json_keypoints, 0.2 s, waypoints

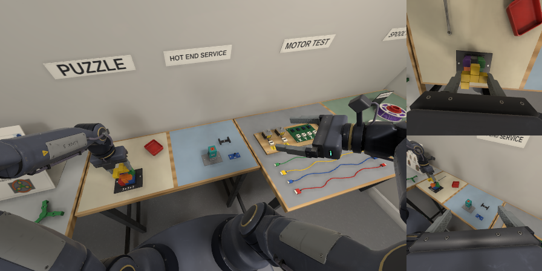R 258 -341 345, 71 47 -52, 61 -79 12, 110. L 431 236 103, 0 0 -100, -1 -100 0, 59. Base. Camera 46 -21 671, 63 -18 -76, -27 -96 0
{"right": {"points": [173.0, -397.6, 407.7, 218.7, -290.1, 337.1, 297.7, -392.2, 352.6]}, "left": {"points": [431.5, 235.7, 222.9, 430.7, 196.3, 102.9, 431.6, 275.0, 102.9]}, "base": [0.0, 0.0, 0.000]}

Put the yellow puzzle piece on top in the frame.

{"right": {"points": [173.5, -398.2, 407.4, 219.3, -290.7, 336.8, 298.3, -392.8, 352.3]}, "left": {"points": [431.3, 237.9, 211.0, 430.5, 202.1, 91.0, 431.5, 273.9, 91.1]}, "base": [0.1, -0.8, 0.000]}
